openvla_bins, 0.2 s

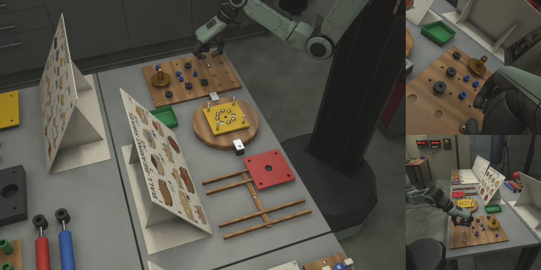R 24 -310 1621, 2 67 75, -96 21 -17, 11, tips 22 35 129, 23 77 131, 8 53 89, -13 49 79. Base. Camera 1071, -2 -66 -75

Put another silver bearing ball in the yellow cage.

126 134 148 127 124 124 24 128 128 128 128 128 128 128 128 128 128 128 128 128 128 128
